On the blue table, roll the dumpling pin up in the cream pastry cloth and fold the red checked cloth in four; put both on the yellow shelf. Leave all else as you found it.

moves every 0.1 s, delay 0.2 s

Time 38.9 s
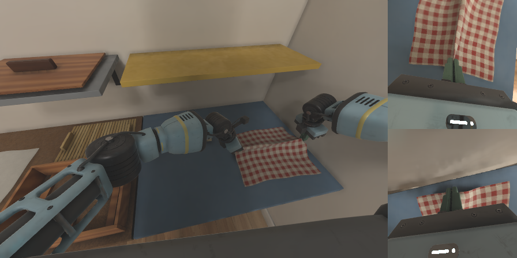C547 R633627348533594506516500401002e630550273 L554627334558581510517500401002e457569290 E494547

hold
R500494500 L498495501
R499488501 L497488501
R497479502501499499500 L494479501
R494471503 L492471501501499500500
R490461504502499500500e502485499 L490462502502499501500
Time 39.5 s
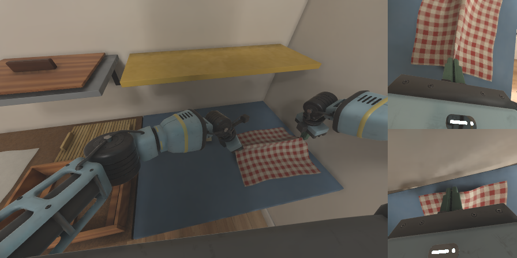C547 R633625348533594506516500401002e630549273 L553626335558581510517500401002e456568290 E494547

R487455505502499500500e501482499 L487456503502499501500
R482454507503500500500 L481455504502499501500
R475456509503500500500 L475458506503499501500
R468462510503500500500 L468464509503500501500
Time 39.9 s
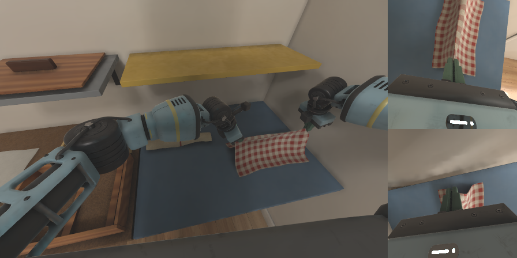C547 R629611349533594509518503402002e631543272 L550612335558581512518503402002e449559294 E494547

R461468511504499501500 L462469510503500501500e466479502
R456476509504500501500 L456476509503500502500
R451481507504500500500 L451483506504499504500
R449488503504500500500e483490516 L449490503503499506500
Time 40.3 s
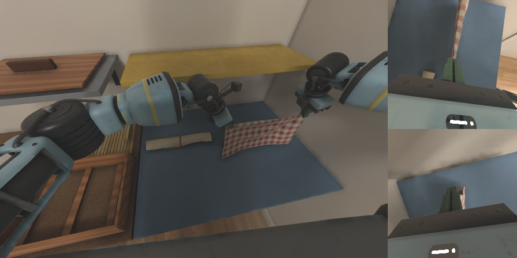C547 R615593354532594514519508402002e628538276 L536593339557581517519508402002e436550296 E494547

R447492500504500501500 L448494500502499507500
R446496496504500501500 L447498496502499509500
R446500493504500501500 L446501494502499510500
R446501492504500501500 L447501493502498510500
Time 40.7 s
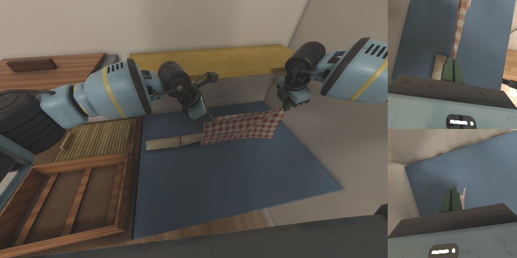C547 R593587356531593519518514403002e621534283 L514587341550584522519514403002e419544293 E494547

R448501492504500501500 L449502493501498510500
R455504493504500500500 L455505494501499508500
R463507494504500500500 L463508494502499507500
R474512494503500501500 L474512494503499506500
